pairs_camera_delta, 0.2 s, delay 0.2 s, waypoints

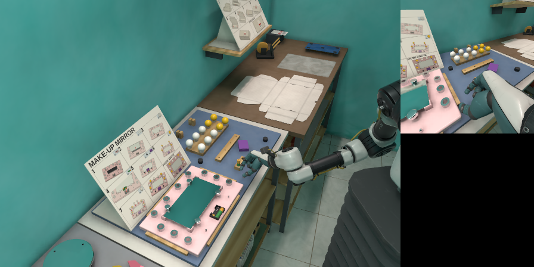R 176 152 1362, -60 69 41, -20 -63 75, 13, tips 15 27 125, 15 66 126, 7 44 74, -10 40 66, -21 39 59. Base. Camera 1024, -3 -80 -60

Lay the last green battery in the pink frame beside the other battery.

position x=+14 y=-20 z=+30 rotation rx=-1.3 ry=+5.9 rz=+7.9 grip=-1 thumb thumb_x=+0 thumb_y=+0 thumb_z=+0 index index_x=+0 index_y=+0 index_z=+0 middle middle_x=+0 middle_y=+0 middle_z=+0 ring ring_x=+0 ring_y=+0 ring_z=+0 little little_x=+0 little_y=+0 little_z=+0 | base forward=+0 left=+0 turn_left=+0.0
